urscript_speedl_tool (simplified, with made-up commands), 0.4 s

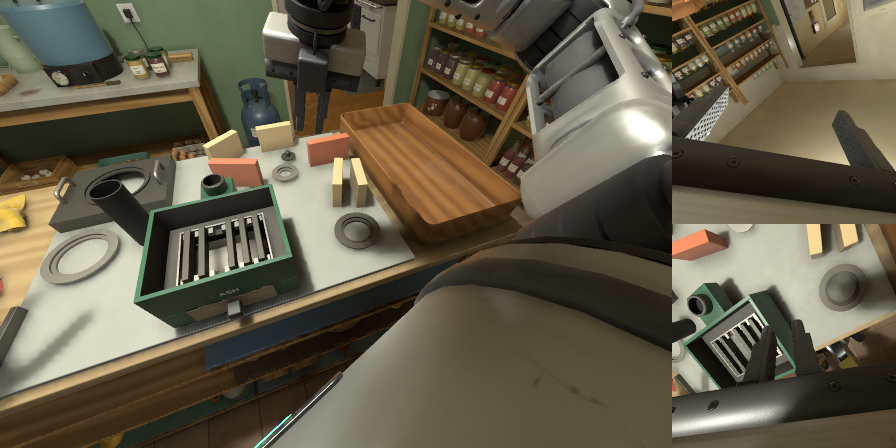R -40 183 357, -16 97 21, 99 16 -1, 18. L -502 124 201, 41 -6 91, -74 -61 29, 110. Base. Head -38 50. Camera 472, 0 77 64, 100 0 0

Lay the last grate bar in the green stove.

right: speedl(in_tool([0.000, 0.000, 0.000, 0.00, 0.00, 0.00]), a=5)
right: rq_move(214)
left: speedl(in_tool([0.084, -0.162, 0.038, 1.40, 0.13, 1.62]), a=5)
left: rq_move(0)
set_base([0.000, 0.000, 0.000])
set_head([0.00, 0.00])
